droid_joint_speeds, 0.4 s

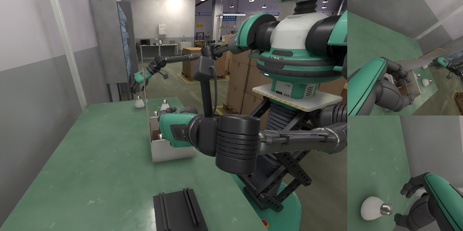R joints 39 66 -35 85 49 -42 -15, 599 -497 120, 25 -47 -85, 92 39 5, 42, tips 15 18 125, 24 75 126, 7 75 126, -10 40 66, -22 39 59. L joints 53 26 -15 59 101 -89 23, 571 150 247, -51 -85 -16, -84 45 30, 22, tips 15 -28 125, 24 -65 125, 6 -65 125, -10 -41 66, -21 -39 60. Torso joints 267. Base. Camera 711 507 422, -29 -85 -44, -94 33 -2

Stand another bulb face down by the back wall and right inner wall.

[0.00, 0.01, 0.00, 0.02, -0.02, -0.01, 0.02, 0.56, 0.000, 0.000, 0.000, 0.000, 0.000, 0.000, 0.000, 0.000, 0.000, 0.000, 0.000, 0.000, 0.000, 0.000, 0.000, -0.01, 0.01, 0.01, 0.00, 0.01, -0.01, 0.00, 0.77, 0.000, 0.000, 0.000, 0.000, 0.000, 0.000, 0.000, 0.000, 0.000, 0.000, 0.000, 0.000, 0.000, 0.000, 0.000, 0.000, 0.002, -0.002, 0.005]
